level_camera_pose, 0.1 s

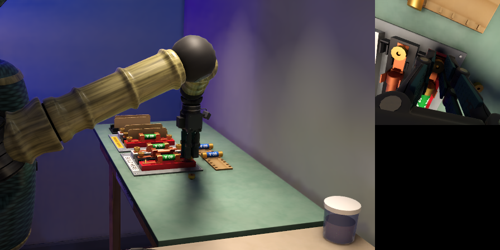R 28 566 1745, 0 100 -1, 39 -1 -92, 18. Base. Camera 621, 1 26 97, 100 -3 0
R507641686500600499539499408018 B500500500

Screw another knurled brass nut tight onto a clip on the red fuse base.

R507641686501600500517500401000
